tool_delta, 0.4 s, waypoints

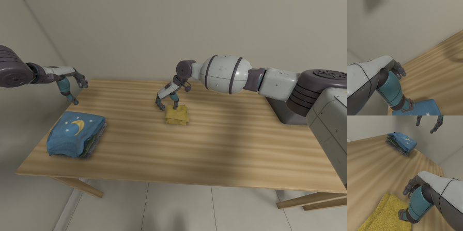R -28 545 542, 11 99 0, -99 11 5, 48, tips 21 24 153, 30 92 154, 6 92 154. L -430 379 472, 0 99 14, 2 14 -99, 80, tips 21 -8 153, 30 -108 154, 6 -108 154. Base. Head 0 49. Camera 1394, 0 75 66, 100 0 0

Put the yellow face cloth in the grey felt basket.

R501511538505500500499t500500500i500500500m500500500 L500500500500500500499t500499500i500500500 B500500500
